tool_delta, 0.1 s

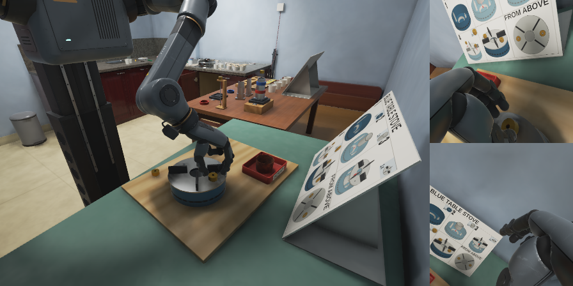R 69 -134 502, 0 100 0, 83 0 -56, 96, tips 17 -13 122, 29 106 123, 6 107 125, -18 107 121. L -5 320 450, 1 100 0, -96 1 -27, 27, tips 17 -25 123, 26 -69 125, 6 -69 125, -13 -41 67. Camera 424, 0 47 88, 100 1 0

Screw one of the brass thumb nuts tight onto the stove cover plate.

R500500501 L500502501501499465499t500500500i500500500r500500500
